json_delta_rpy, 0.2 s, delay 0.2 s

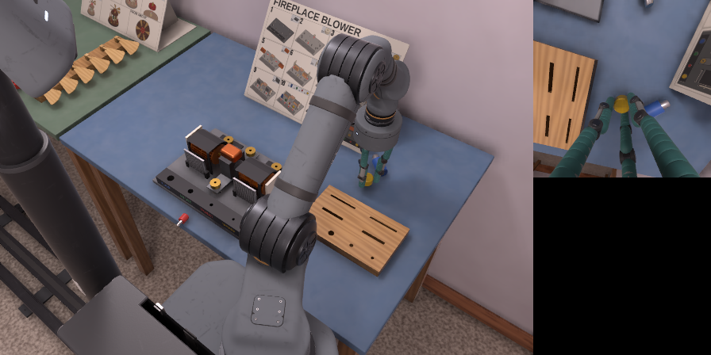R 590 114 34, -1 0 -100, 50 86 0, 30. Base. Camera -145 -198 940, 49 43 -76, 63 -78 -3

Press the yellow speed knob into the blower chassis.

{"arm": {"position": {"x": -1.4, "y": 1.2, "z": 6.9}, "grip": 0.14}}
